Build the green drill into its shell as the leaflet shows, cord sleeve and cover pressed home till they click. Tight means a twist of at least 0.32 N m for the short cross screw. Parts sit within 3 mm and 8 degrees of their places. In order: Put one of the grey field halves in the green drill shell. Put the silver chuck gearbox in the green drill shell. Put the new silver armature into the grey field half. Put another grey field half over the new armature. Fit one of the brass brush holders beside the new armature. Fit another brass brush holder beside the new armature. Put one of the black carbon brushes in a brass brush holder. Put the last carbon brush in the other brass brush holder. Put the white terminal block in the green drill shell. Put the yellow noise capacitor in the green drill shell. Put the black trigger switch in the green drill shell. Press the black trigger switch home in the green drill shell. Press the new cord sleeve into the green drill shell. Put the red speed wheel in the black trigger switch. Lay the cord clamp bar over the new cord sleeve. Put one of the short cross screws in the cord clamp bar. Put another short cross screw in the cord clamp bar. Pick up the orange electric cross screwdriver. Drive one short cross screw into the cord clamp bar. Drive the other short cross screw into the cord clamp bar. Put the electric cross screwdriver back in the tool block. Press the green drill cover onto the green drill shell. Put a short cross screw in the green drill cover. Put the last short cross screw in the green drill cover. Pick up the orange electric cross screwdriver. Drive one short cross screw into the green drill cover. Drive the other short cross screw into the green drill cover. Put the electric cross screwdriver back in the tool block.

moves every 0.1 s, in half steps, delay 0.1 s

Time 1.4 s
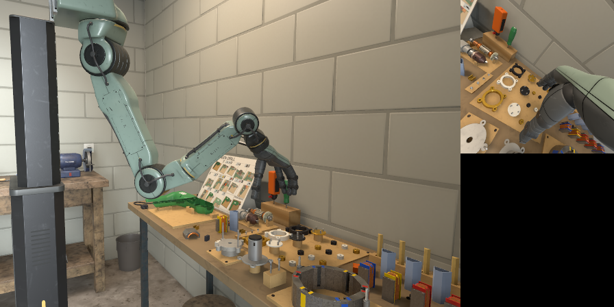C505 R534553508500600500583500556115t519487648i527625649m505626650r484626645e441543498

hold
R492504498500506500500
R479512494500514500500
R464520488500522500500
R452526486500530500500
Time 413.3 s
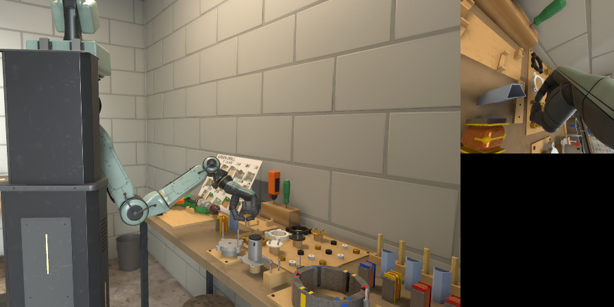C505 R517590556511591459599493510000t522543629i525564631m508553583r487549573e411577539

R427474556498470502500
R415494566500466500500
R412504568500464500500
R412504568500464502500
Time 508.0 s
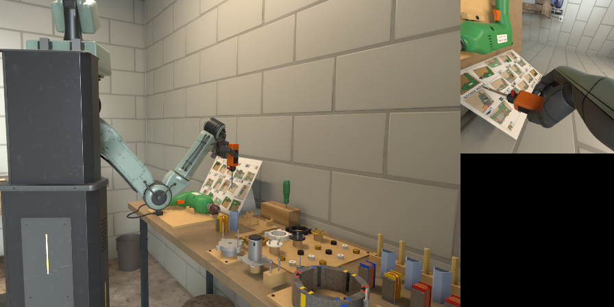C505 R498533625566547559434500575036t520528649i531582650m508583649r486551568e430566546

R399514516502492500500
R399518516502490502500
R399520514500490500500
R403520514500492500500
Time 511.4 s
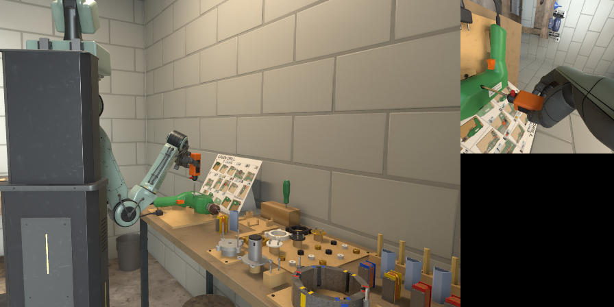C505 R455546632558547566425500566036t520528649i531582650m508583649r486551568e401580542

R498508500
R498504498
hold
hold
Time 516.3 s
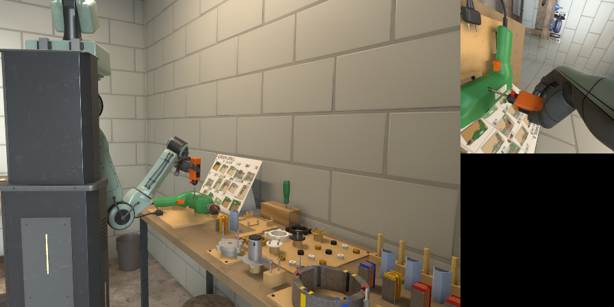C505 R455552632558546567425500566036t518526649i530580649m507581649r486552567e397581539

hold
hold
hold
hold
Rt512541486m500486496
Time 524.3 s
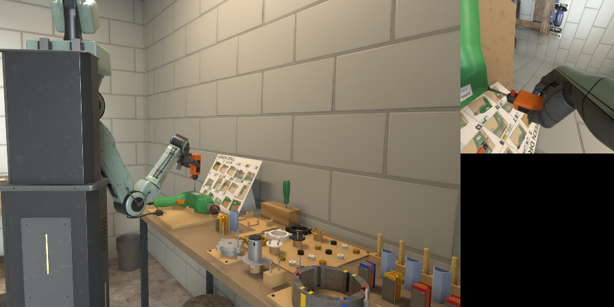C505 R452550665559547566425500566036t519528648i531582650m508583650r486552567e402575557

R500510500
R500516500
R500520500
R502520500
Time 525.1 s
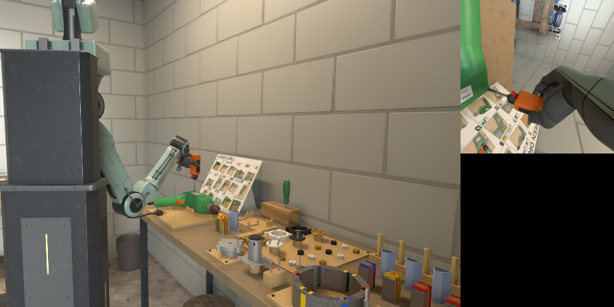C505 R451551664558545568425499566036t517527648i530581649m507582649r486552567e401576556

Rt508539487
hold
hold
hold
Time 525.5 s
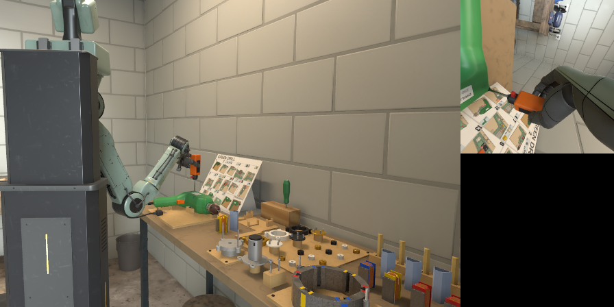C505 R451551664558545568424499565036t517526649i529580649m507582649r486552567e402576556

hold
hold
hold
hold
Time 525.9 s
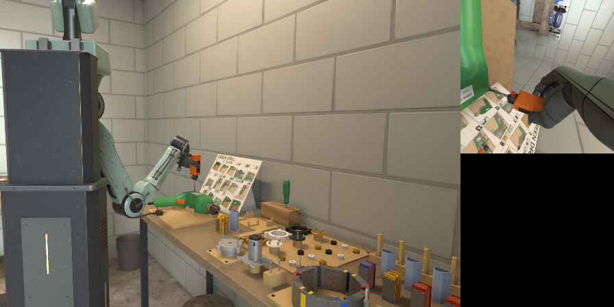C505 R451551664558545568424499565036t517526649i529580649m507581649r486552567e402576556

hold
hold
hold
hold
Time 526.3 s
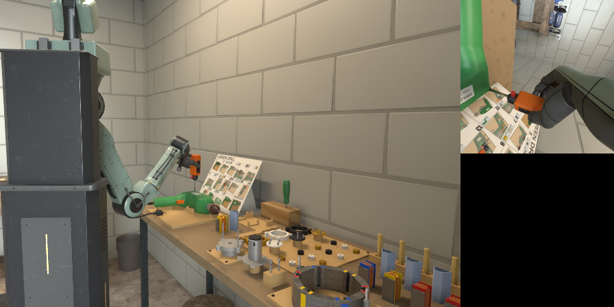C505 R451551664558546568424499565036t517526649i530580649m507581649r486552567e402576556

Rt509539487i499484496
hold
hold
hold
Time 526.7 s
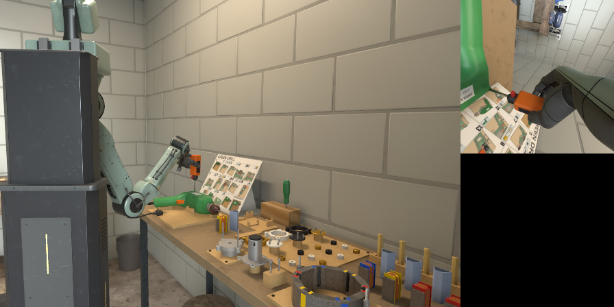C505 R451551664558546568424499565036t518526649i530580649m508581649r486552567e402576556

hold
hold
hold
hold
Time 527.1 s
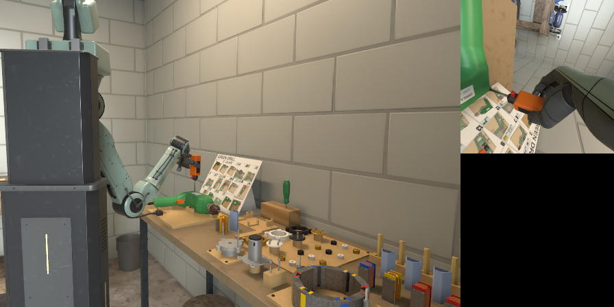C505 R451551664558546568424499565036t518526649i530580649m508581649r486552567e402576556

hold
hold
hold
hold
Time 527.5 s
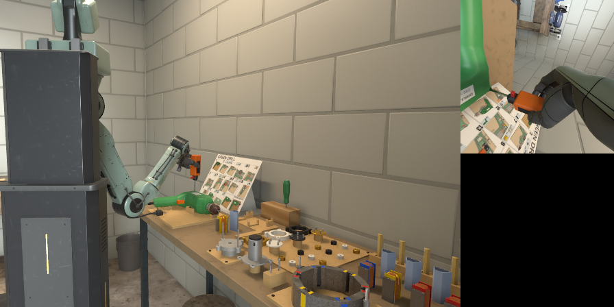C505 R451552664558546567424499565036t518526649i530580649m508581649r486552567e402576556

hold
Rt509540486
hold
hold
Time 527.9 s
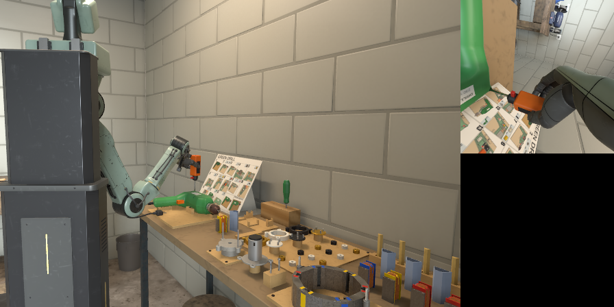C505 R452552664558546567424499565036t518526649i530581649m508581649r486552567e401576556

hold
hold
hold
Rm500486496
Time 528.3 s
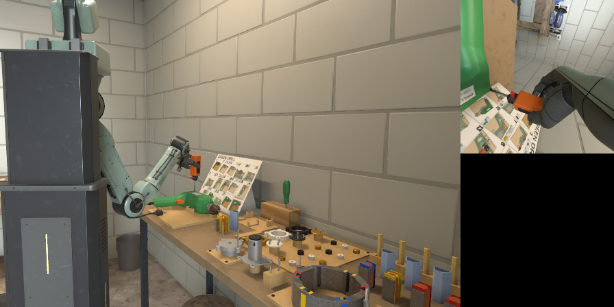C505 R451552664558546568424499565036t518525649i530580649m508581648r486552567e402576556

hold
R502512502
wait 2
R502506502498502500500
R502500500498500500500
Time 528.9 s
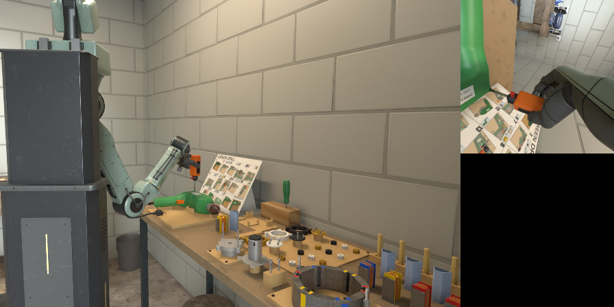C505 R451552664557546568424499564036t518526649i530580649m509581648r486552567e402576556

R504498501498496500500
R504496501498492500500
R502496500500490500500
R502496498500490500500
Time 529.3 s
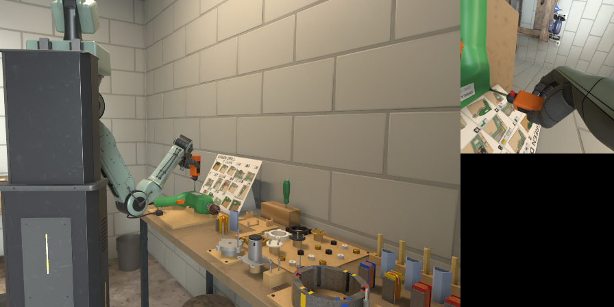C505 R452551665552547571419500559036t520526649i531581650m509582649r486552567e404574557

R502494498500492500500t508539486i497482494m498484494
R500494500502494500500
R498490500502496500500
R498484498
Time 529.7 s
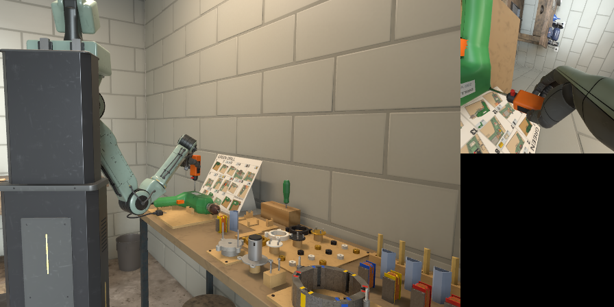C505 R452551665548547574416500554036t522528648i531582650m508582650r486552567e407573558

Rt506538487
hold
hold
R498484500
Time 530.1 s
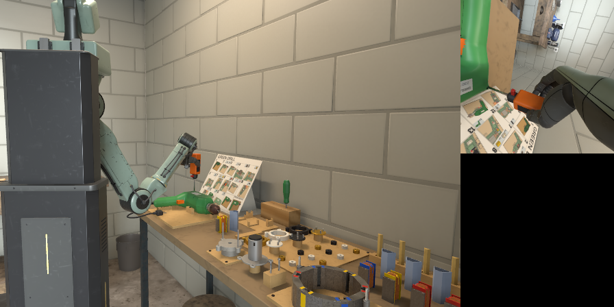C505 R452549664548546575416501554036t522528648i530583650m508582650r486552567e407573558

R498466500t505537487
R505446495
R515436487502502500500
R539454469500506500500t502537487
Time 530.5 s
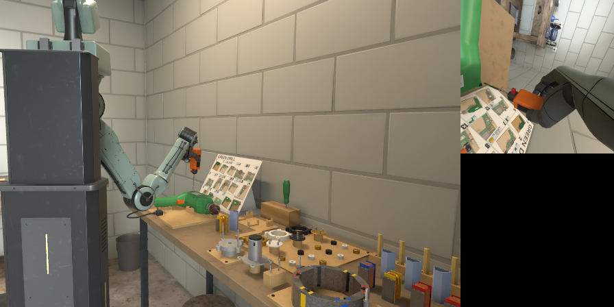C505 R453541664548546575416500554035t524528648i530583650m508582650r486552567e410570561

R561480453500508502500
R575496442502510500500
R582502438502512500500
R582504438500512500500t500537487
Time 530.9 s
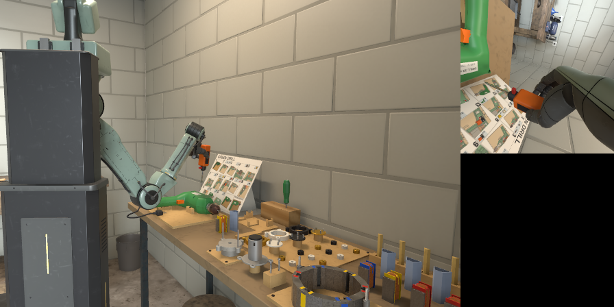C505 R467537653552546571419500559035t524528648i530583650m508582650r486552567e417568559

R578502441498512500500
R578502441500512500500
R580504439500512498500t499537488
R581504437500512498500
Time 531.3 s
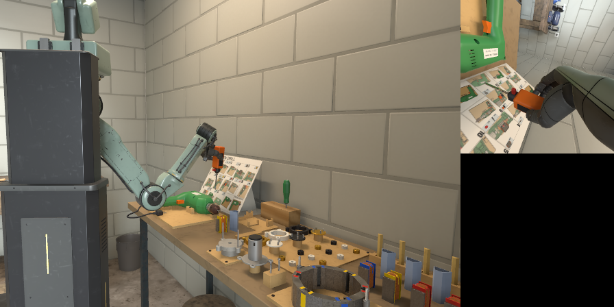C505 R485538639558547567425499566035t523528648i530583650m508582650r486552567e423567553

R578502439500512500500
R580502439498512500500
R580502441498512500500
R583502446500512500500
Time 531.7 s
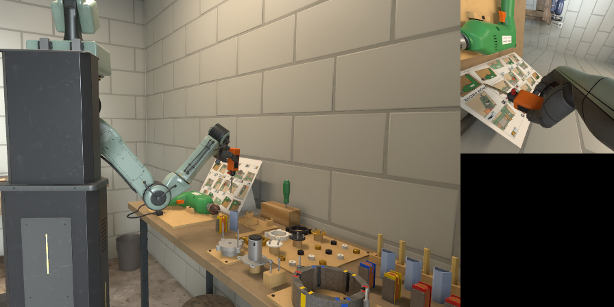C505 R504539626564547561431500572036t522528649i530583650m508582650r486552567e430565546

R587502453500512498500
R593502466500512498500
R596502481500512500500t499537487
R598502498500512500500
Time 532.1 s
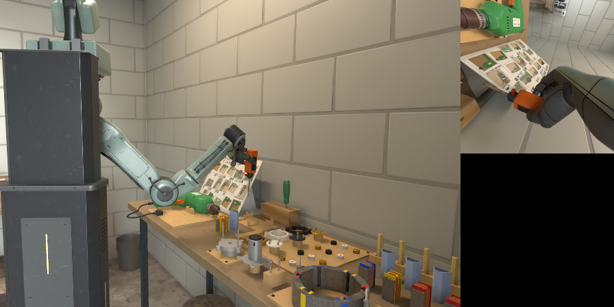C505 R524540616568547556437500578036t521528649i530583650m508582650r486552567e438560542

R598500508500512498500
R590500511498510498500
R578502510498508498500
R549508508500506498500
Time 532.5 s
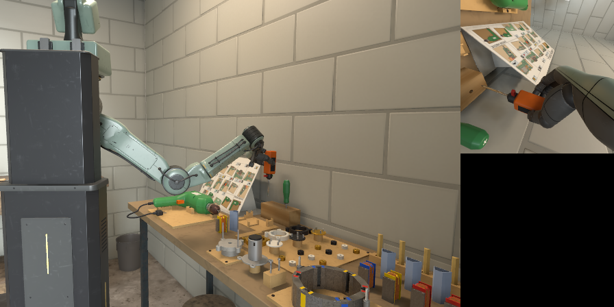C505 R546541617572547551443500582036t519528648i530583650m508583650r486552567e449550543

R521514506
R505510503
hold
hold
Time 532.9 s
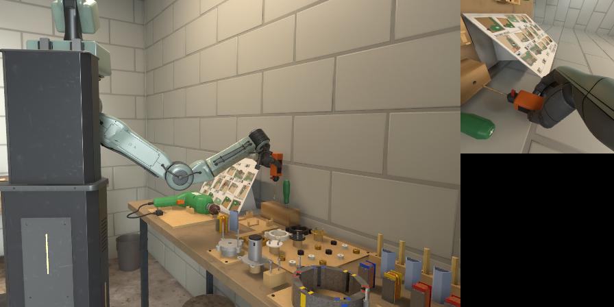C505 R551543618574546549444500583036t519528648i530583650m508583650r486552567e452546544

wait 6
R498496500
hold
hold
hold
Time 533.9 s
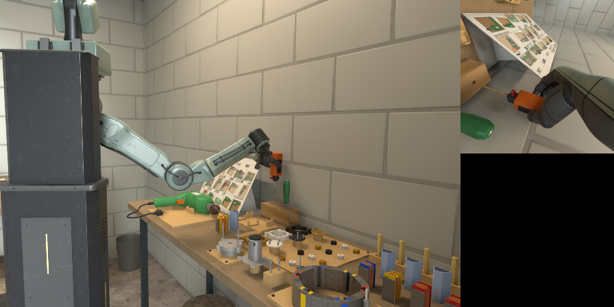C505 R551543618574546549444500583036t519528648i530583650m508583650r486552567e452546544

R498498500
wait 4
R496510497
R493522496
R493526496
R496522497
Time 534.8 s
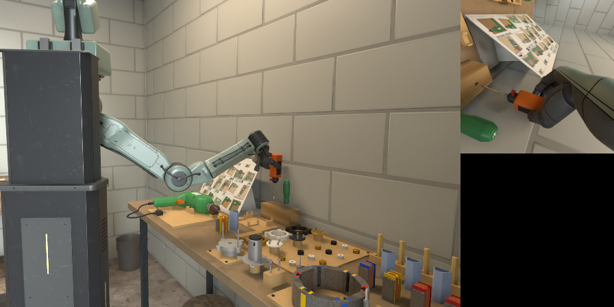C505 R550546618574546549444500583036t519528648i530582650m508583650r486552567e451547544

R498520498t501536488i499481495m500482493
R498514498
R498506500
hold
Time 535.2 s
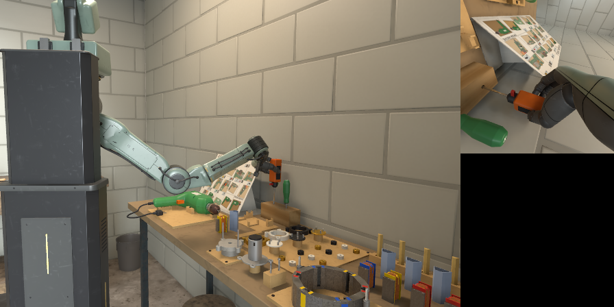C505 R550551618574546549444500583036t519528648i531582650m509583650r486552567e449549543

hold
hold
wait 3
R496508497
R497522495
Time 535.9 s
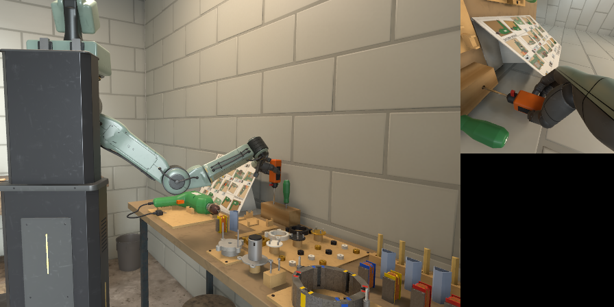C505 R550551618574546549444500583036t519528648i531582650m509583650r486552567e449549543

R495536495
R495542495
R495540495
R496532497
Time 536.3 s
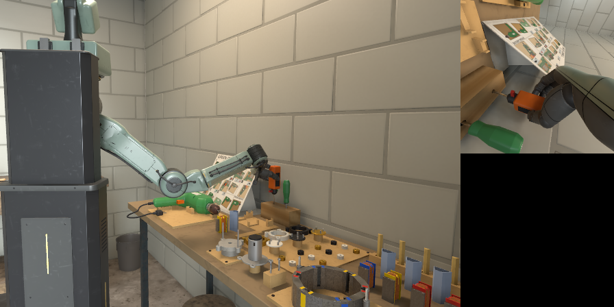C505 R549560617574546550444500583036t519528648i531582650m509583650r486552567e447552542

R496524497
R496518497
R498508498
hold
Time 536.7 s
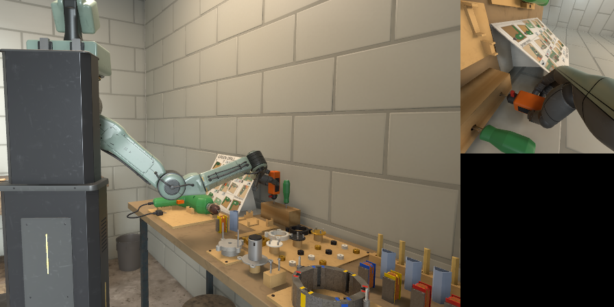C505 R549565617574546550444500583036t519528648i531582650m509583650r486552567e445554542

hold
R500500500t501519496i499490498m499491497
Rt499500500i500499500m500499500
Rt500499500i500501500m500501500
hold
Rt500501500i500501500m500501500
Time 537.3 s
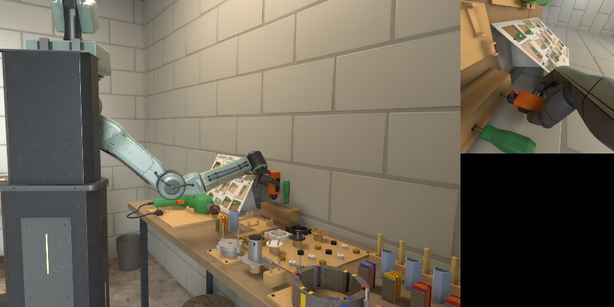C505 R549565617574546549444500583039t519525649i531583650m509584650r486552567e445554542

Rt500500499i500501500m500501500
Rt500496500i500505500m500505500r500500501
Rt500493500i500509500m500509500r500498506
Rt500491500i500510500m500510500
Ri500508500m500508500r500499506
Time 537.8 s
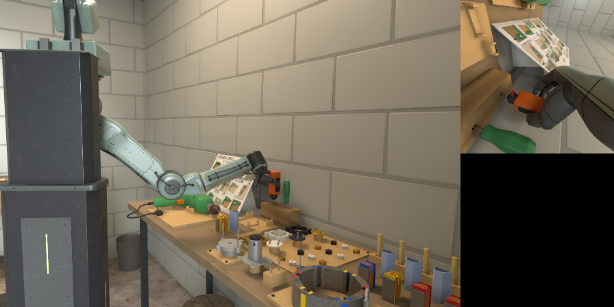C505 R549565617574546549444500583052t519520649i531591650m509591650r486550570e445554542

Rr500499506
Rr500499506
hold
Rr500499502
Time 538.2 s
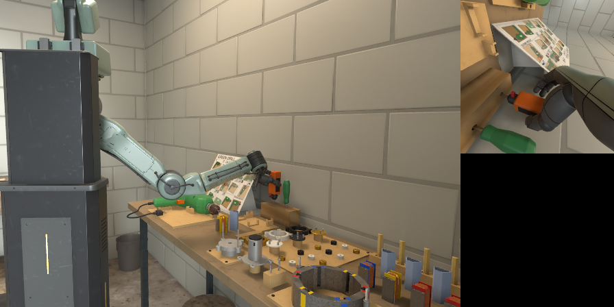C505 R549565617574546549444500583063t519515648i531597650m509597650r486549578e445554542

hold
Rr500500501
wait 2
R486496491
R468494479
R448490467
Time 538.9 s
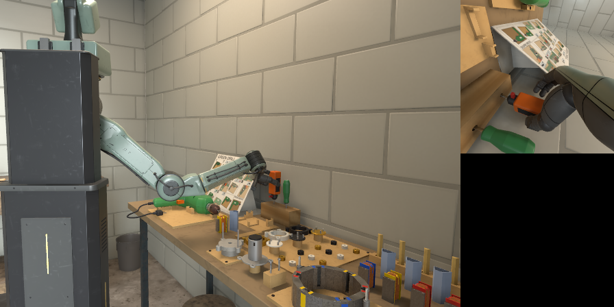C505 R547564615574546549444500583063t519515648i531597650m509597650r486549580e444555541

R437482460500500502500
R438466475496500507500
R446448497491500512500
R461434522488500518500
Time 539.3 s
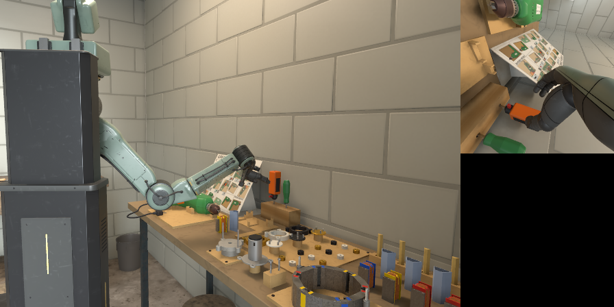C505 R534559609572550548445500583063t519515648i531597650m509597650r486549580e436563538

R474428537488500520500
R483440533488500518500
R487458522491500512500
R494476511
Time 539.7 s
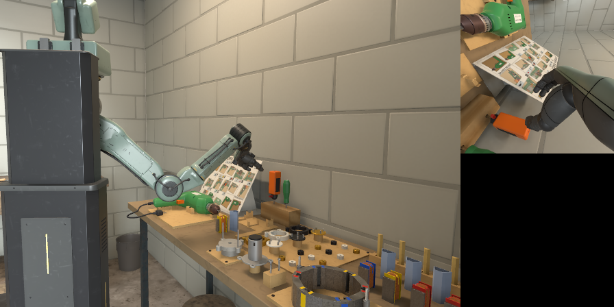C505 R528546615565563543445500584063t519515648i531597650m509597650r486549580e442556544

hold
hold
hold
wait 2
R500502500
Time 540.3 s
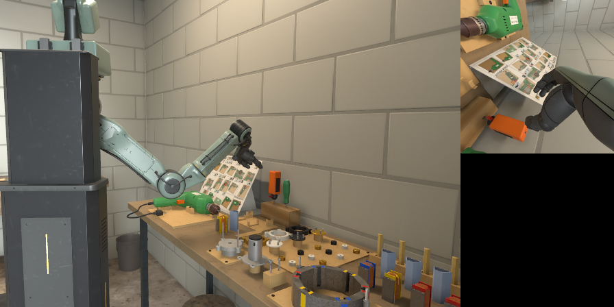C505 R527544616564564542445500583063t519515648i531597650m509597650r486549580e444554546

hold
hold
hold
hold
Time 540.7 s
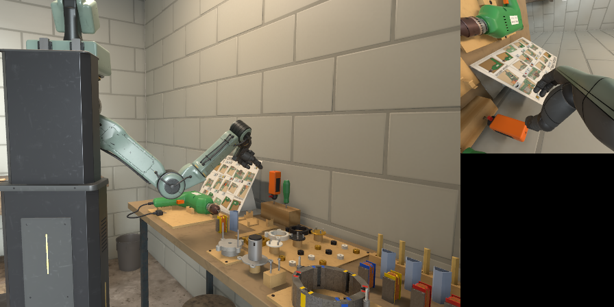C505 R527544616564564542445500583063t519515648i531597650m509597650r486549580e444554546

hold
hold
hold
hold
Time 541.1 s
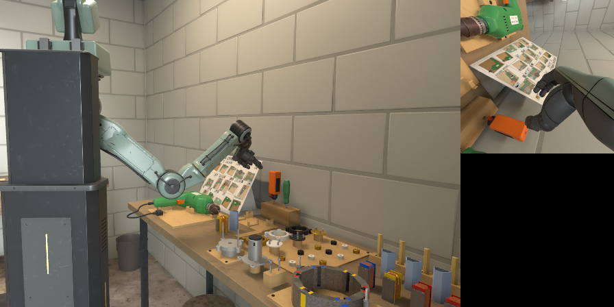C505 R527544616564564542445500583063t519515648i531597650m509597650r486549580e444554546

hold
hold
hold
hold
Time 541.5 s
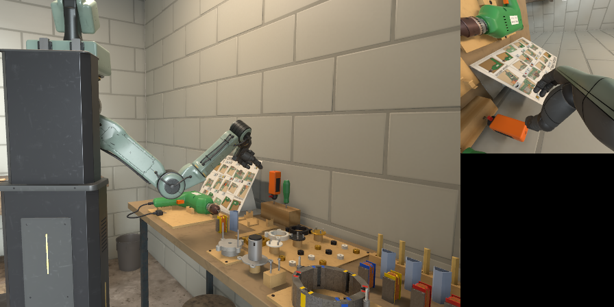C505 R527544616564564542445500583063t519515648i531597650m509597650r486549580e444554546

done
